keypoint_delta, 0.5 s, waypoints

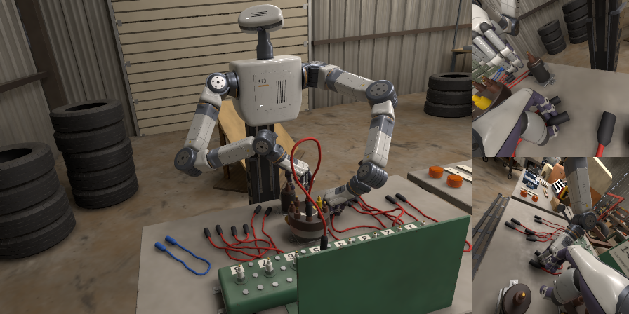R 183 548 1030, 8 99 10, 97 -5 -25, 33, tips 15 23 125, 23 70 126, 6 71 125, -9 40 66, -21 39 60. L 305 657 1011, 1 98 21, 96 5 -28, 13, tips 15 -31 124, 24 -59 126, 6 -59 125, -10 -40 61, -21 -40 55. Base. Camera 674, -3 37 93, 100 9 0

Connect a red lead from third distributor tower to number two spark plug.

R509506499496500502505500499t500499500m500500500r500500499l500500500 L573468469441497516467490509t502482494i498510497m500506497r500499496l500500497 B500500500
